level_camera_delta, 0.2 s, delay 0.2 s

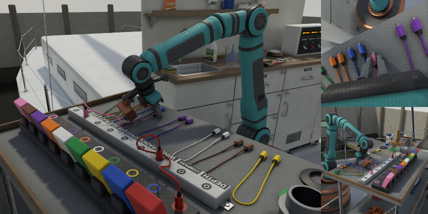R -10 415 989, 32 87 37, 56 13 -82, 16. Camera 436, 0 37 93, 100 0 0

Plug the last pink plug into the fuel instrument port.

R491472501497499504484
